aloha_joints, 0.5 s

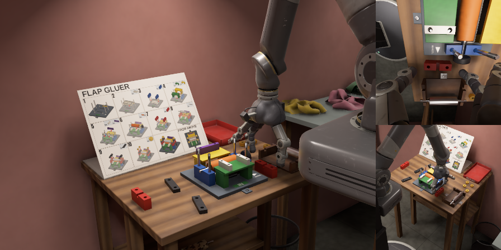R joints 18 36 -2 121 -3 26 -22, 484 -154 71, 1 0 -100, 99 -15 1, 103, tips 0 -64 176, 30 124 158, 0 62 179, -30 124 158. Torso joints 797. Base. Camera -238 735 547, 74 -60 -32, -64 -77 -4
[0.322, 0.622, -0.034, 2.119, -0.048, 0.449, -0.379, 0.67, 0.000, -0.064, 0.176, 0.030, 0.124, 0.158, 0.000, 0.062, 0.179, -0.030, 0.124, 0.158, 0.797, 0.000, 0.000, 0.000]

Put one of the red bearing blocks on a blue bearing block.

[0.327, 0.686, -0.028, 2.107, -0.029, 0.387, -0.366, 0.61, 0.000, -0.060, 0.176, 0.030, 0.124, 0.157, 0.000, 0.057, 0.179, -0.030, 0.125, 0.157, 0.797, 0.000, 0.000, 0.000]
